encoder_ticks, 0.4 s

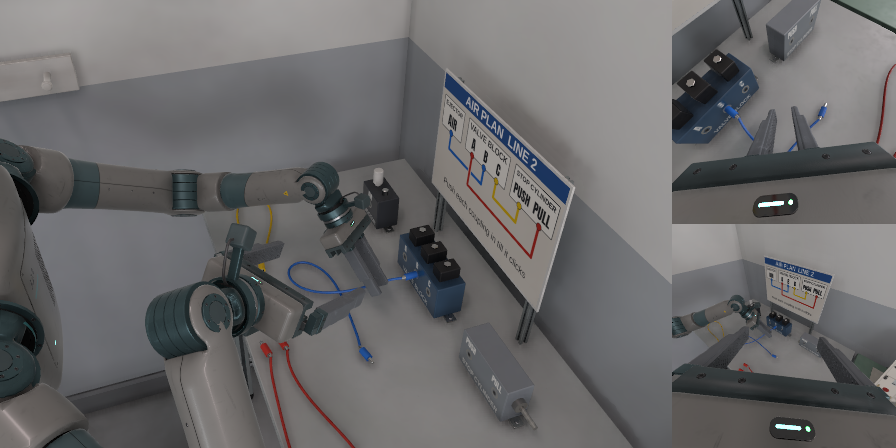R joints 62 53 -11 143 -98 89 43, 505 -215 480, 71 54 -45, 57 -82 -9, 128. L joints 51 25 -44 90 -122 76 0, 743 76 106, 36 -47 -81, -71 -70 10, 28. Torso joints 787. Base. Camera 299 -847 1118, 27 72 -64, 94 -34 1
2752,2656,1928,3679,937,3059,2537,128,2631,2330,1543,3069,662,2911,2044,28,787,0,0,2048

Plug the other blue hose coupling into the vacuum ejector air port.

2752,2656,1928,3679,937,3059,2537,128,2627,2329,1504,3072,753,2909,1836,28,787,0,0,2048
